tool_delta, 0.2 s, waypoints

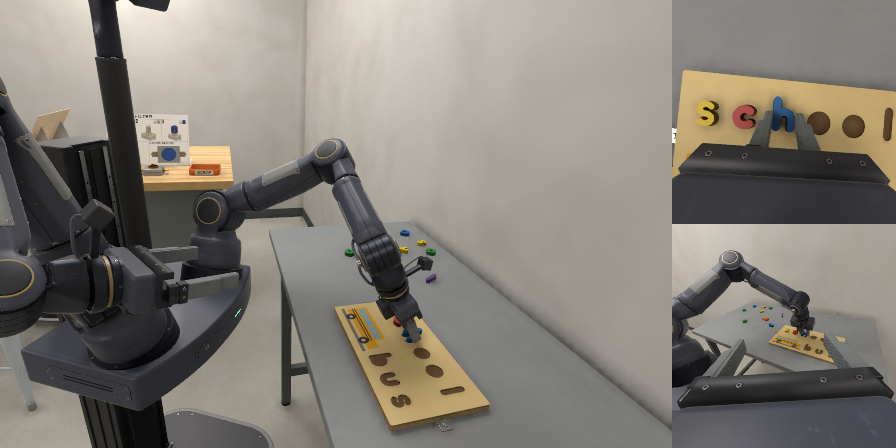R -173 265 485, 70 17 69, 70 -4 -71, 110. L 197 525 702, 42 90 13, 29 0 -96, 31. Base. Camera 558, 2 36 93, 100 -5 0

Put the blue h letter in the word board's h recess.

R500500500500500500500 L499500503500500500515 B500500500
